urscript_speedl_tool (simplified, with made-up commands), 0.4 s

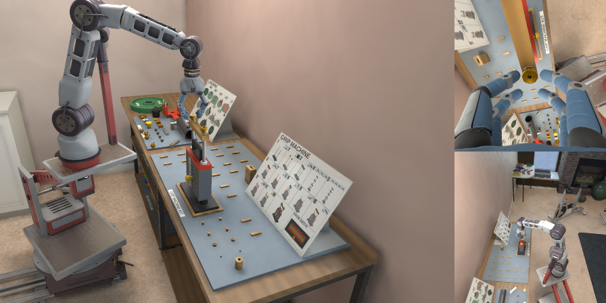R -121 441 1219, 0 100 0, -98 0 -18, 32, tips 19 -24 146, 18 24 147, -18 21 146, -18 -22 146. Base. Camera 798, 2 44 90, 100 -4 0

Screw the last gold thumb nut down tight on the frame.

speedl(in_tool([0.010, 0.027, -0.002, 0.00, 0.00, -1.60]), a=5)
rq_move(192)
set_thumb([0.000, 0.000, 0.000])
set_index([0.000, 0.000, 0.000])
set_middle([0.000, 0.004, 0.002])
set_ring([0.000, -0.003, 0.002])
set_base([0.000, 0.000, 0.000])
